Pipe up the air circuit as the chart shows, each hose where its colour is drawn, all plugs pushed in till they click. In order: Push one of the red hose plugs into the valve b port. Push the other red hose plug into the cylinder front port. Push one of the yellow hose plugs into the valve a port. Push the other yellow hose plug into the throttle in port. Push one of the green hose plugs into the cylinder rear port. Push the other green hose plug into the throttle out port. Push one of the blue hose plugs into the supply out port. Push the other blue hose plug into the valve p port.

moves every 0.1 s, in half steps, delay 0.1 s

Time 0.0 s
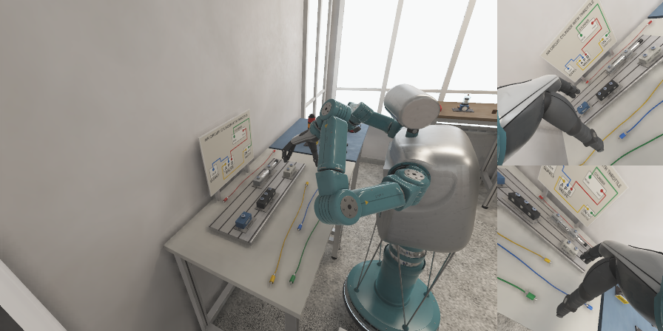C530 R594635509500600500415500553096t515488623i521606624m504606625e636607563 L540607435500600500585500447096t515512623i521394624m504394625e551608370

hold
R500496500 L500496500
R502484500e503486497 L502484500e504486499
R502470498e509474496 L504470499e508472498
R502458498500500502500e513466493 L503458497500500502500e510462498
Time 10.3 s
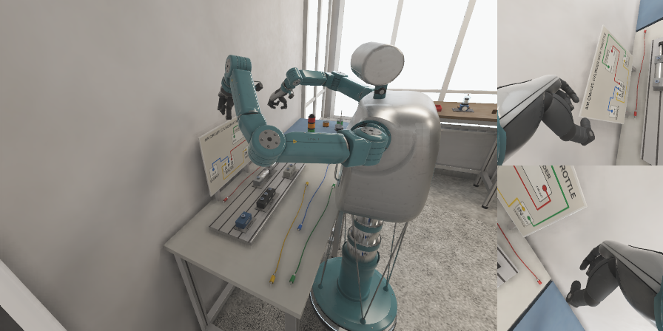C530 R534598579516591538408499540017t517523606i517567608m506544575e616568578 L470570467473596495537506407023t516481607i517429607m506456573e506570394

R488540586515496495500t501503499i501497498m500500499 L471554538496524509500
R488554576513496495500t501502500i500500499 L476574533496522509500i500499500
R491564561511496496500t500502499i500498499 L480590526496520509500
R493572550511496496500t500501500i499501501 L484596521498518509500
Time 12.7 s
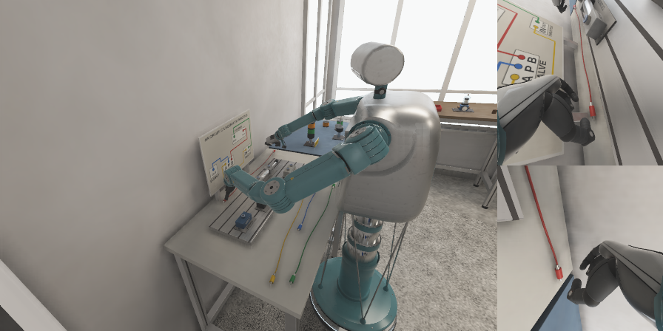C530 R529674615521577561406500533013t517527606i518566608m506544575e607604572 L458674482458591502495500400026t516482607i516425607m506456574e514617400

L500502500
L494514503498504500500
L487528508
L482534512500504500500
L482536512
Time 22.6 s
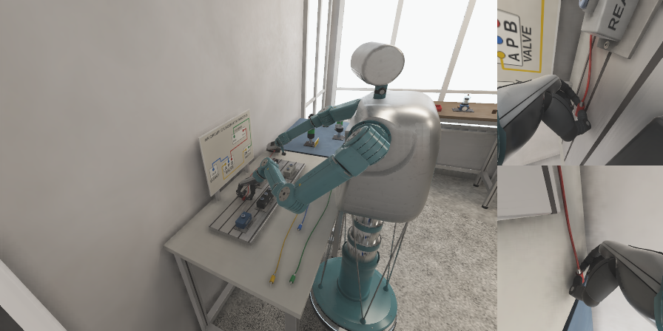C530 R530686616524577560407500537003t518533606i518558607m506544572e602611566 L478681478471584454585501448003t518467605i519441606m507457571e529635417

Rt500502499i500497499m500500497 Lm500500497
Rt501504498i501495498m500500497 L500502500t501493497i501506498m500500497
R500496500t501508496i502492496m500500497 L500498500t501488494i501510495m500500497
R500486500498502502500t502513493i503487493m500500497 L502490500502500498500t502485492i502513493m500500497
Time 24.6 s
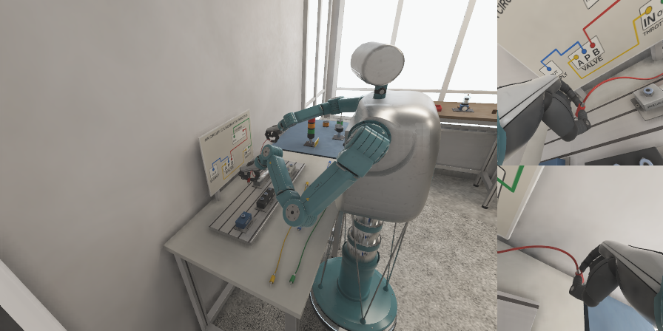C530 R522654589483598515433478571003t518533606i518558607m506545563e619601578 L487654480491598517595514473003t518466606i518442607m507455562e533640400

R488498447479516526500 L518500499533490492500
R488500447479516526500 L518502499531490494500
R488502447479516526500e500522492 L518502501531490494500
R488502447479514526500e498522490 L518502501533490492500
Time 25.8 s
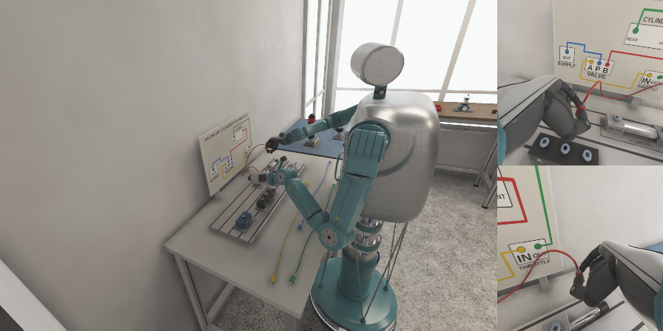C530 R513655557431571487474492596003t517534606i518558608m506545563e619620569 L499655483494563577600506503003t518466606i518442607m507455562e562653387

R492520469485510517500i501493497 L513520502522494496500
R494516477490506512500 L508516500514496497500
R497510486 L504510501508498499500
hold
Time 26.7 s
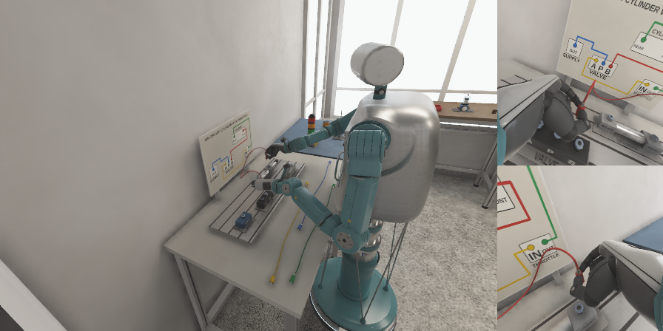C530 R511660549420559486482500598003t517534606i518558608m506545563e619628563 L502659483492549587600501508003t518466606i518442607m507455562e573654387

R506502466506502501500 L533506504501500508500
R509506460506502499500 L542508504502500510500
R506510468504500499500 L535510504501500508500
R503512481504500499500 L521514502e522498496
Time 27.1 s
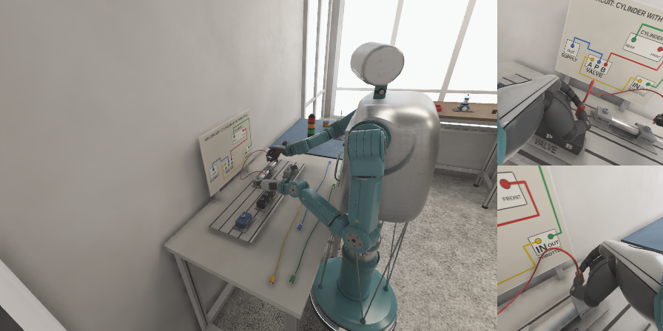C530 R513661542420560489484496599003t517534606i518558608m506545563e617630560 L509661484490547587599506508003t518466606i518442607m507455562e581655387

R500514492 L508516500e507498495
R500514498 L502514500
R500514500 L500512500
R502512500 L500512500
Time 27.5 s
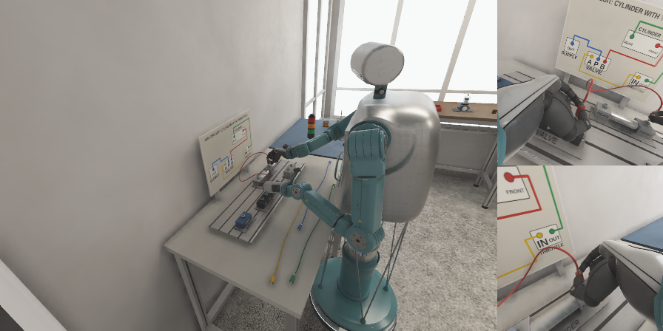C530 R513663540421560490484495599003t517534606i518558608m506545563e616632558 L511664484489547588599507508003t518466606i518442607m507455562e584655387

R502510500 L500512500
R500508502 L498508500e493500495
Rt500507496i501492496 L498506500t501491495i501507497e493500493
Rt500509495i502491495 Lt501489494i502509496e497500494
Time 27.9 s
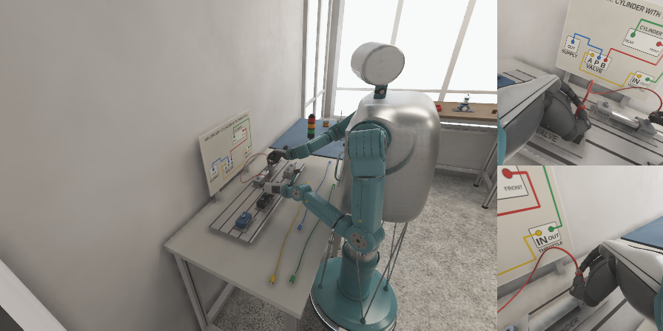C530 R513665540420560490484495598003t518534606i518558608m506545563e617633558 L511665484489547588599507508003t518466606i518442607m507455562e584655387

Rt500511494i502489494 L500504500t501488494i502510496
Rt501512493i503488493 Lt501486493i502511495
Rt501514492i503487492 Lt501485491i502513493
R500504502i502486491 Lt501484491
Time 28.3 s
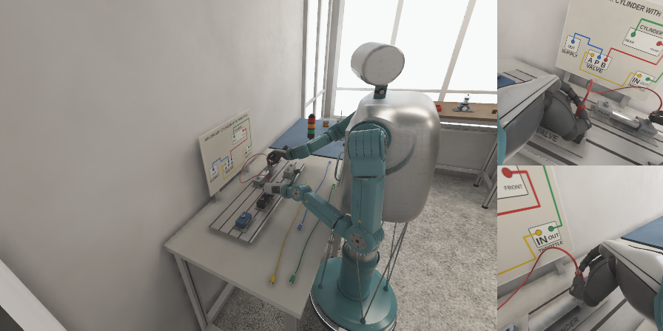C530 R513665540421560490483495598003t518534606i522557608m506545563e617633558 L511665484489547588599507509003t519466606i519442607m507455562e584654386

R499502504i498488492
R500504502500500500500i502487492
R500502502
hold
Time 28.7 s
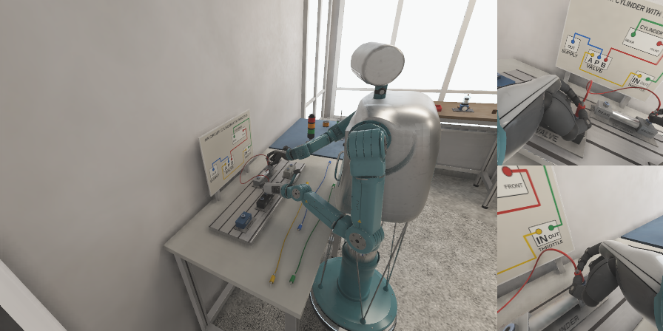C530 R513665539420560490483495598003t518534606i521557608m506545563e617633557 L511665484489547588599507509002t519466606i519442607m507455562e584654386

hold
hold
hold
hold
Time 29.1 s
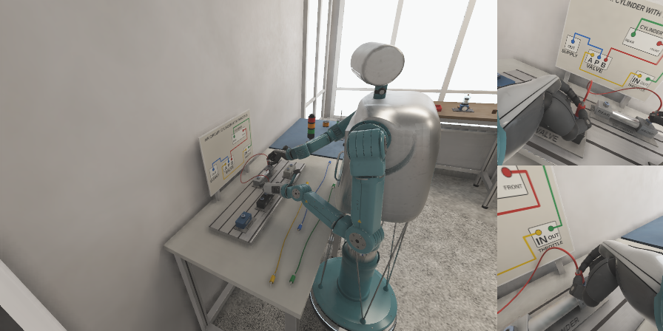C530 R513665540420559490483495598003t518534607i518558608m506545563e617633558 L511665484489547588599507508002t519466606i519442607m507455562e584654386

hold
hold
R500508500502500500500 L500510500499500504500
R502514500506500501500 L502516500500500508500
R502520500508500500500 L502520500500500508500
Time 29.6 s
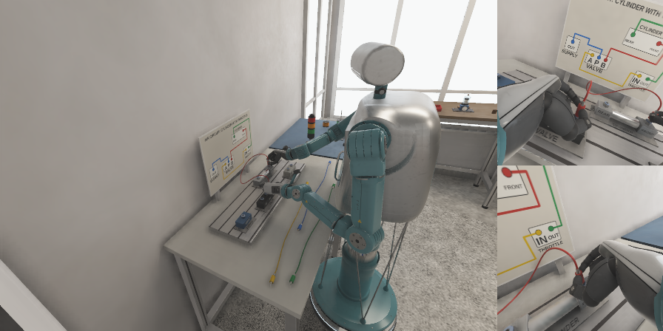C530 R513665540420559490483494598003t518534607i518558608m506545563e617633557 L511666484489547588599508508002t519466606i519442607m507455562e584654386

R502524500506500499500 L502522498498500509500
R502526500506500499500 L500526498497500507500
R502528500506500499500 L500530500497500507500
L500524500
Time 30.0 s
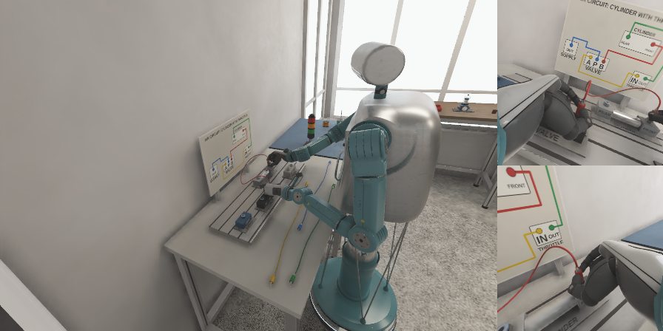C530 R513667540419558493484489598003t521534606i519557607m506545563e617634556 L511668484486546588598515508002t521465606i519442607m507455562e587654387

R502518500
Re498498500 Lt497486492
hold
hold
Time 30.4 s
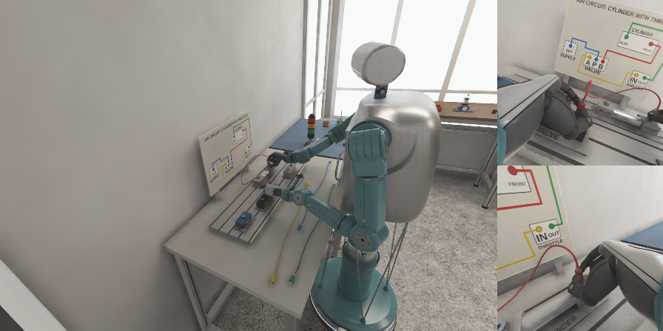C530 R513668540419558494484487598003t521534606i519558607m506545563e616634556 L511668484485545588598518508001t522465605i519442607m507455562e588654388

R502510500 L500512498
R502504500t497514492 L500506498
R500498500 L500498498
R500492500 L500494498
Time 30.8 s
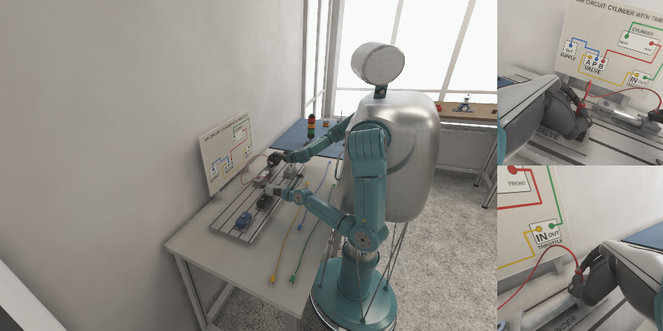C530 R513668540419559494484488598003t521534606i519558607m506545563e616634556 L511668484485546587598517508001t521465605i519442607m507455562e588654388

L500494498
R502494500 Lt498486491i503514492
hold
hold
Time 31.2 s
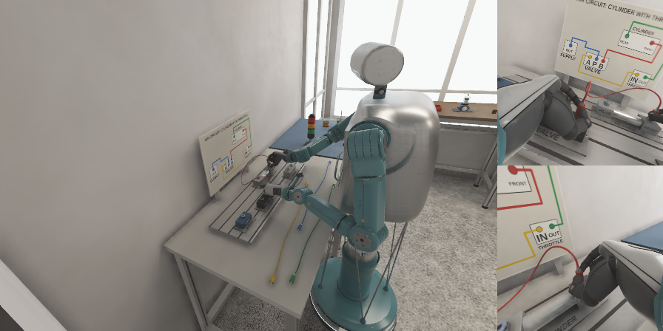C530 R513667540420559494484488598003t519534606i518558608m506545563e616634556 L511667484485547587598517508002t520465606i518442608m507455562e588654388

R502498500 L500500498
R502500500t498511495i502489494 Lt498489494i502511494
Rt500504498i501496498 L500502498t500496498i501504498
R502500502502500500500t500499500i500501500 Lt500501500i500499500
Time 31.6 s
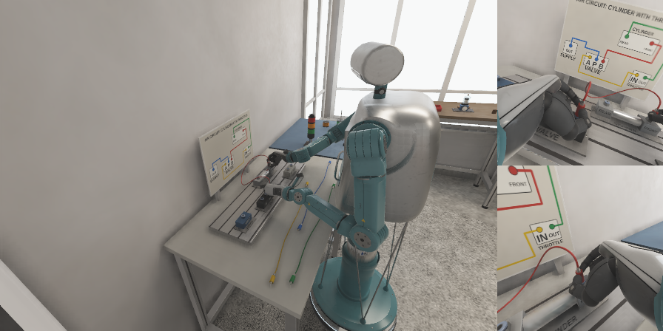C530 R513667540420559494484488598003t519534606i518558608m506545563e616634556 L511667484485546587598517508002t520465606i518442608m507455562e588654388

Rt500498500 Lt500501500
R500502500t500498500i500502500 Lt500502501i500498500
Rt500497501i500502500 Lt500503500i500498500
Rt499495500i499507499m500499502 Lt499506501i499494500m500501502
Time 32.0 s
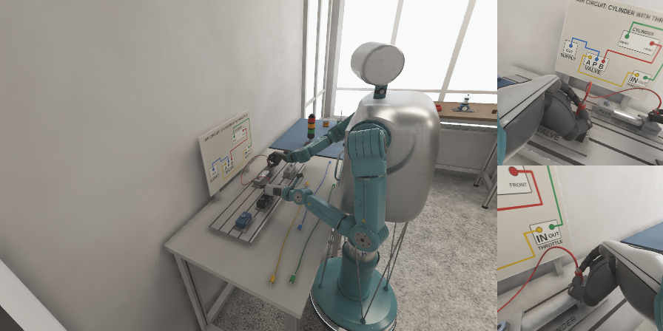C530 R513667540420559495484487598006t519532607i518559608m506545563e616634556 L511668484485546587598517508005t520467607i518440608m507455562e588654388

Rt499494501i499507500m500499505 Lt498507500i499493500m500501505
Rt499497499m500499506 Lt498504500m500501506
Rm500500506 Li500498499m500500506
Rt499501499m500500506 L500498498m500500506
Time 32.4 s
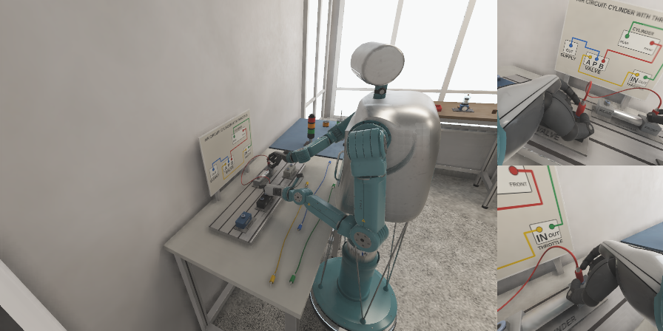C530 R513667540420559494484487598014t518526607i517566608m506544568e616634556 L511668484485546587598517508014t518474607i517433608m507456567e588654388

R504494501m500499505 L501496494t499499500m500500505
R512488500m500499504 L502490487m500501504
R520476500 L501482475498500500500
R526466499504498497500 L502474465494500501500
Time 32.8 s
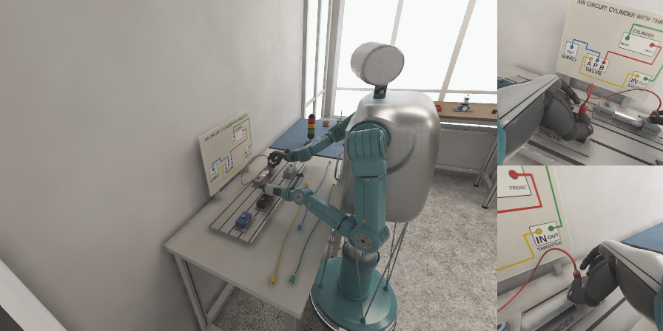C530 R515666540420559494484487598013t517527606i517567608m506543573e617634557 L511666482485547587598517508013t517473607i518434607m507457573e588654386

R524456500508494490500e508476529 L496470456486500501500
R518450497514488485500e498468531 L489468451480500500500
R511452494519484480500e491466526 L483470450473502499500
R508458490522484478500e486468521 L480474449467502500500
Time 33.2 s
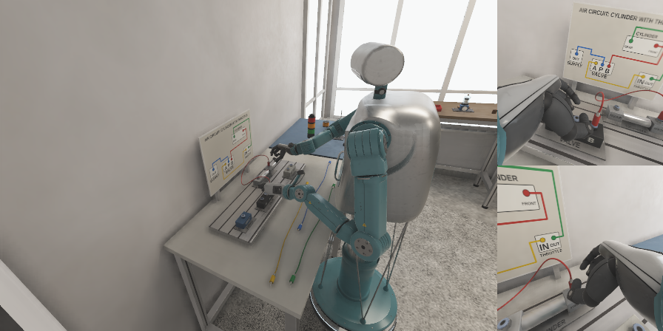C530 R520656539425566494476481595013t517527606i517567608m506543574e619629562 L510660472485556581598518506013t517473607i518434607m507457574e584652377

R508466488522482478500 L478480447465502500500
R508472490522482476500 L476484446465502500500e437470457
R508478490522484476500 L473488444465502500500e437466457
R508484488522484478500 L469494441465502500500e442462460
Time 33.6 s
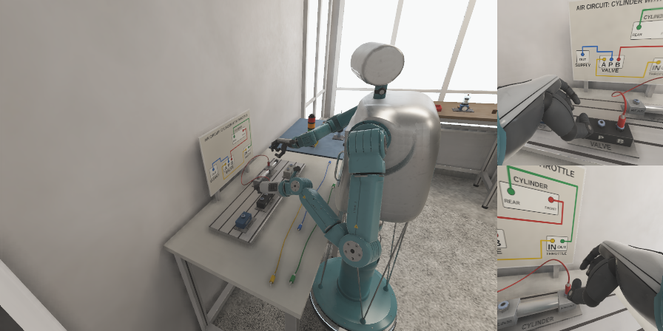C530 R522650538438578498461471587013t517527606i517567608m506543574e616623566 L505656460486575565598519500013t517473607i518434607m507457574e571646367

R510490486522482478500 L468498437465502500500e448458461
R510494488524482475500 L467498435465500500500e454454460
R510496488524482475500 L469498433467500500500e458452461
R510498486522482476500 L469498431465502500500e462448460
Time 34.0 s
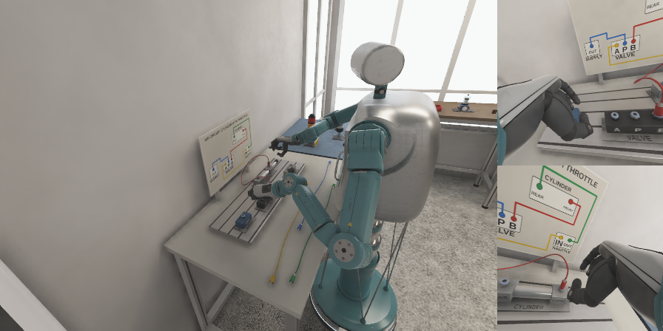C530 R525648535452588505445465576013t517527606i517567608m506543574e612618567 L498656446486589544598518494013t517473607i518434607m507457574e559637358

R512500486522484476500 L473498430465502500500e466446462
R512498486522484478500 L474496428465502500500
R512500486522482478500 L478496427465502500500
R512500486522482476500 L478494427465500500500
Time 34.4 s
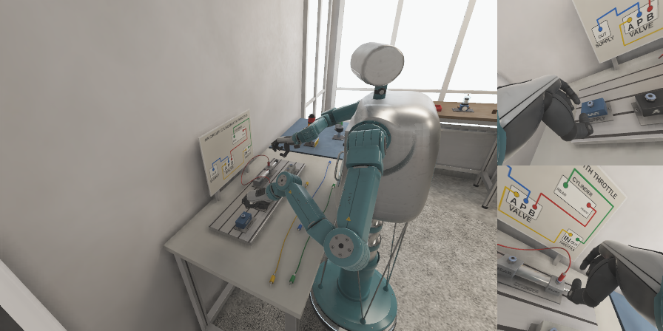C530 R528648533466593515430464562013t517527606i517567608m506543574e608614568 L493656429486597521598516488013t517473607i518434607m507457574e552626350

R512500486522484476500 L478498429465500500500
R510500486522484478500 L475502431465502500500
R509502484522482478500e472478493 L475506433465502500500
R510502486522482476500 L476510435465500500500
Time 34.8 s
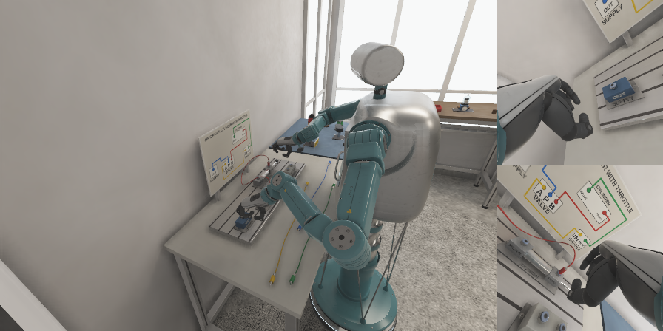C530 R531648530480594528417468546013t517527606i517567608m506543574e603611566 L488656413486599496598513484013t517473607i518434607m507457574e549614344

R510502488522484476500 L476514439465500500500e484464491
R510504486522484476500 L477518441465502500500
R510506486522482478500 L478522445465502500500
R508508488522482478500 L478526449465502500500
